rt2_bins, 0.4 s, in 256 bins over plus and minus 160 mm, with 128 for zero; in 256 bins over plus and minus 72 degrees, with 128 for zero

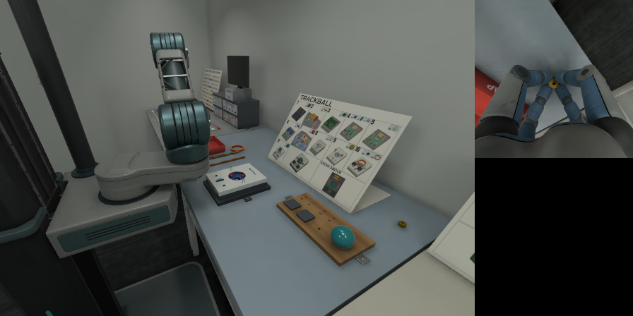R 267 399 818, 0 0 -100, -10 100 0, 14, tips 0 -17 157, 17 0 157, 0 17 157, -17 0 157. Base. Camera 122 -572 1224, 37 81 -45, 90 -43 -2

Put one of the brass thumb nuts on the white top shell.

0 128 128 130 128 128 128 255 128 128 128 128 128 128 128 128 128 128 128 128 128 128 128
